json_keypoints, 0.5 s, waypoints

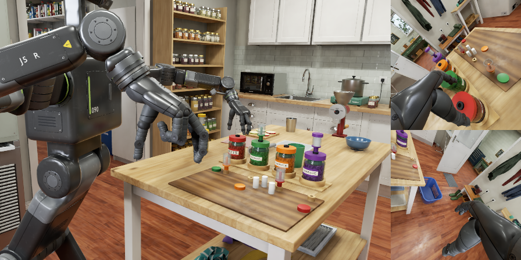R 416 -362 316, 0 0 -100, 97 26 0, 91, tips 15 -6 124, 24 100 125, 6 100 125, -10 41 66, -21 39 60. L 427 576 169, 0 0 -100, -79 61 0, 91, tips 16 7 124, 23 -98 127, 6 -101 125, -10 -41 63, -22 -39 56. Base. Camera 596 -880 480, -24 95 -21, 97 25 3
{"right": {"points": [416.0, -362.4, 436.1, 362.3, -376.5, 316.2, 469.2, -348.2, 316.0], "thumb": [14.8, -5.8, 124.3], "index": [23.8, 99.7, 125.1], "middle": [5.9, 99.8, 125.0], "ring": [-10.0, 40.7, 66.0], "little": [-21.1, 39.2, 59.9]}, "left": {"points": [427.2, 576.6, 289.0, 383.7, 610.5, 168.8, 471.3, 542.2, 169.2], "thumb": [16.0, 6.7, 124.4], "index": [23.1, -97.6, 126.8], "middle": [6.0, -101.1, 125.2], "ring": [-9.9, -41.1, 63.1], "little": [-21.8, -39.1, 55.8]}, "base": [0.0, 0.0, 0.000]}

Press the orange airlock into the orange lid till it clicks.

{"right": {"points": [415.0, -363.6, 435.9, 361.2, -377.7, 316.0, 468.6, -349.3, 315.9], "thumb": [14.8, -6.1, 124.6], "middle": [6.3, 100.3, 125.0], "ring": [-10.1, 40.7, 65.7], "little": [-20.9, 39.2, 60.0]}, "left": {"points": [408.5, 416.5, 240.1, 358.3, 434.4, 119.8, 459.7, 397.3, 120.4], "thumb": [14.9, 5.6, 124.5], "index": [23.4, -99.6, 125.7], "middle": [6.0, -99.7, 125.2], "ring": [-9.9, -40.0, 65.9], "little": [-21.0, -39.0, 59.3]}, "base": [-0.2, 0.0, 0.000]}
